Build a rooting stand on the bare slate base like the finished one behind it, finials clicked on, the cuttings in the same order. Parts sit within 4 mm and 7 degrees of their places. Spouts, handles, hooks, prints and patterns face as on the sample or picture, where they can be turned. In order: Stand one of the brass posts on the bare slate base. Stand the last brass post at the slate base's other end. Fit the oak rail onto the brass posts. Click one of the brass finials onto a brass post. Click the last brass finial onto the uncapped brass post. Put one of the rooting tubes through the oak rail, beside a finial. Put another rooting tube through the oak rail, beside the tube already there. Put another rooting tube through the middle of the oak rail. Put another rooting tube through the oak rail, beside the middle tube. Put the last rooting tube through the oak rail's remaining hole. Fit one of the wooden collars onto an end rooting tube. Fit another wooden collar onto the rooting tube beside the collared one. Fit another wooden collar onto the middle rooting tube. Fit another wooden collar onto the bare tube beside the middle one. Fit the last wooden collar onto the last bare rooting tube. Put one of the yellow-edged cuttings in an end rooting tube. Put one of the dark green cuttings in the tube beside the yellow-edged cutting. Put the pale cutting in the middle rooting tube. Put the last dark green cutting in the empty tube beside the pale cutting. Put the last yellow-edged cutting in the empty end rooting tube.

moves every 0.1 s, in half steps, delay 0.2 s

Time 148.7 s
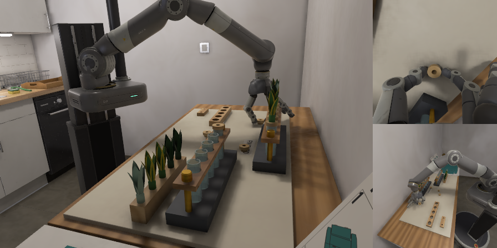C518 R577586523500600500599500513034t500469676i530624657m500526678r470624657e491468516

Rt500499500m500499499
Rt500507498i500497502m500488496r500497502
R500498500t500515495i500493506m500476490r500493506
R500484500t500521492i500493506m500469486r500493506
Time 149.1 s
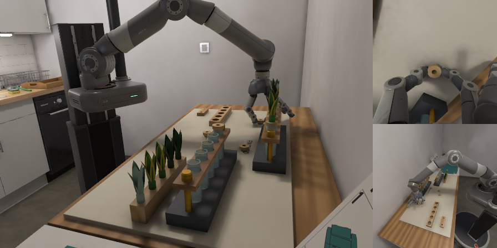C518 R577586523500600500599500513029t500471676i530624658m500523678r470624658e491468516

R498468499i500492506r500492506
R498446499498500499500t500521493i500492506m500470487r500492506
R499430498496500499500t500520493i500492506r500492506
R495414495496500499500i500492505r500492505
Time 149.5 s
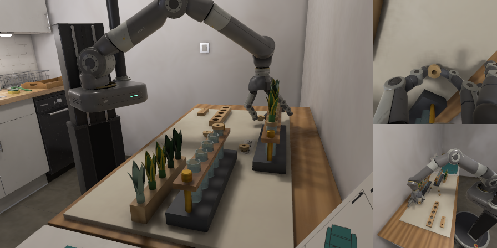C518 R577579523500600499599500513025t500473675i530614665m500522677r470614665e489464516

R492404492i500492505r500492505
R490398485496500501500i500492505r500492505
R489398480496500501500i500492505r500492505
R484402475496500499500i500492504r500492504
